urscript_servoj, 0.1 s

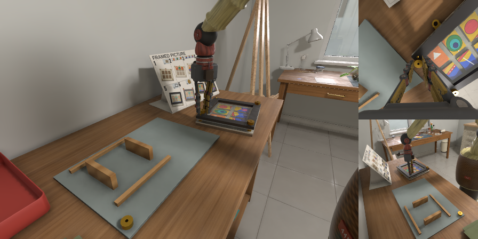R joints 34 29 31 71 0 48 -159, 583 -369 921, 0 1 -100, -82 -57 0, 23. Torso joints 247. Base. Camera 490 336 1218, 24 -86 -44, -97 -26 -1
servoj([0.5910, 0.5129, 0.5437, 1.2430, 0.0052, 0.8436, -2.7778])
rq_move(210)
set_torso([0.247])
set_base([0.000, 0.000, 0.0000])

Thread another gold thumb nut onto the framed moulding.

servoj([0.5884, 0.5104, 0.5451, 1.2459, 0.0051, 0.8419, -2.7751])
rq_move(219)
set_base([0.000, 0.000, 0.0002])
